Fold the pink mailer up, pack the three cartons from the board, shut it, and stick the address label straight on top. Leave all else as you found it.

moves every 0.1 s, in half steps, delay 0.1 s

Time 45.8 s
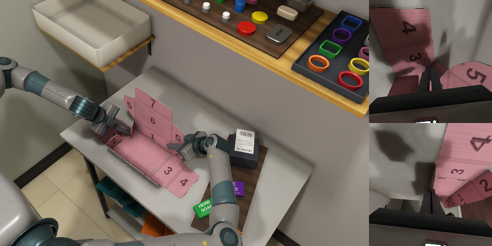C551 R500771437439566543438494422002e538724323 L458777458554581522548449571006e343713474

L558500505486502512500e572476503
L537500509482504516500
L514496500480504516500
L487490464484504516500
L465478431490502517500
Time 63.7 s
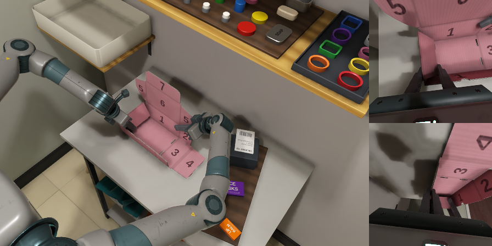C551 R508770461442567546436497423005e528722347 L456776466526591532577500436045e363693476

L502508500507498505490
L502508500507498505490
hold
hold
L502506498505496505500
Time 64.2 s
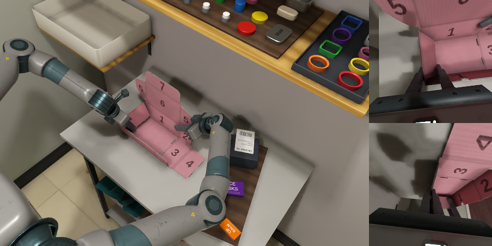C551 R508770461442567546436497423005e528722347 L456776466526591532577501436041e363693476

L504506499505496505490
hold
L504506497507498505490
L504506497507498505490
L504506497505498505490
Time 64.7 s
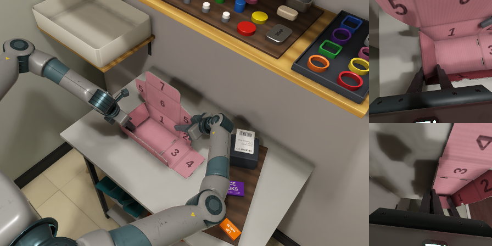C551 R508770461442567546436497423005e528722347 L455776466526591532577501436038e363692476

hold
hold
hold
hold
L507506495506498503490
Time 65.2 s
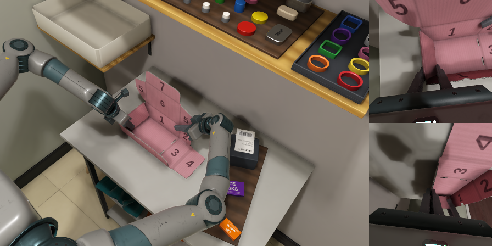C551 R508770461442567546436497423005e528722347 L455776467525591532577501436036e362692476

hold
L509506495508498503490
L509506495505498505490
L509506493505498505490
hold
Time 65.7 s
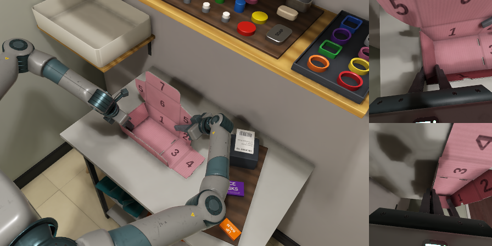C551 R508770461442567546436497423005e528722347 L455776467525591532577501436033e362692476

hold
hold
L511506493
hold
L511506493506498503490
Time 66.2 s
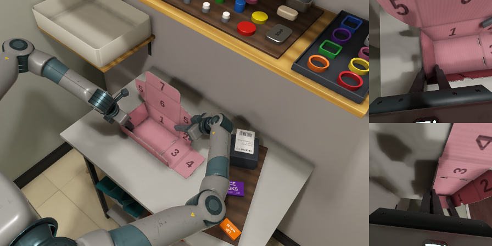C551 R508770461441567546436497423005e528722347 L455776467525591532577501436031e362692476

hold
L511506491506498503490
L513506492506498503490
L513506492506498503490
hold
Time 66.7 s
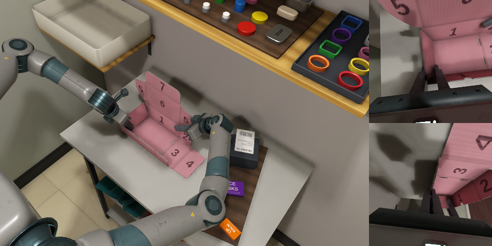C551 R508770461441567546436497423005e528722346 L454776467525591532577501436028e362692476

hold
hold
hold
L513506490506498503490
hold
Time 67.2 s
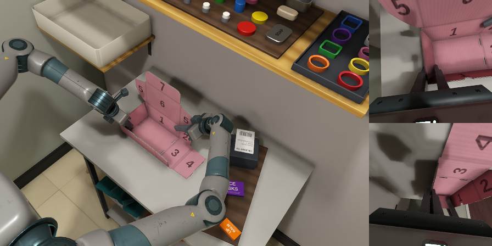C551 R508770460441567546436497423004e528722346 L454776467525591532577502436026e362692476

L513506492506498503490
R488512500504498497500 L515506492506498503490
L515506492506498503490
L515506492506498503490
L515506492508498501490
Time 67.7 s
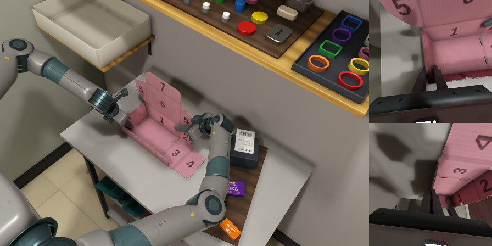C551 R508771460441567545436496423004e528722347 L454776467524592532577502436022e362692476

hold
hold
hold
hold
hold
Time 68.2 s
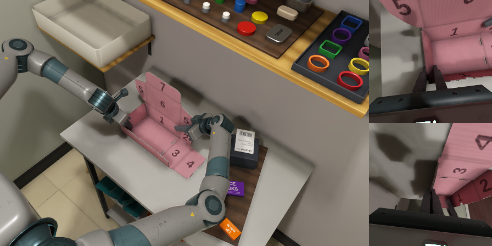C551 R508770460441567545436496423004e528722347 L454776467525591532577502436020e362692476

L517506490506498501490
hold
L513500492501500504491
L507488495497504510530
L504484497488506517500
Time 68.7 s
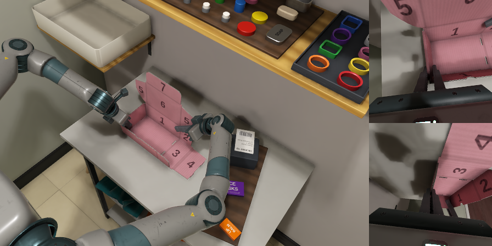C551 R508771460441567545437496423004e528722347 L454777467524592532577502436014e362692476

L502484502481504524527
L499490508474502527500
L501494510470500526510
L500496514470498526500
L498498516470498526512
